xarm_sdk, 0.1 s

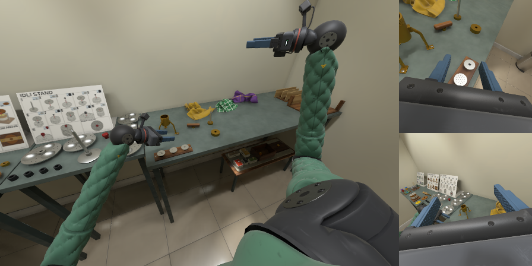R 532 -536 508, 86 50 -7, 50 -86 3, 110. L 661 -197 127, 16 -87 -46, -98 -19 1, 58. Camera 134 -52 540, 68 -42 -60, -53 -85 0
right.set_servo_cartesian([531.8, -535.6, 508.2, 154.6, -85.5, 55.7])
right.set_gripper_position(850)
left.set_servo_cartesian([660.9, -196.8, 126.5, 178.7, -62.7, -78.0])
left.set_gripper_position(448)

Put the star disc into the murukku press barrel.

right.set_servo_cartesian([531.6, -535.7, 508.3, 153.3, -85.5, 57.0])
left.set_servo_cartesian([642.7, -229.5, 93.4, 179.8, -59.7, -81.4])
left.set_gripper_position(425)
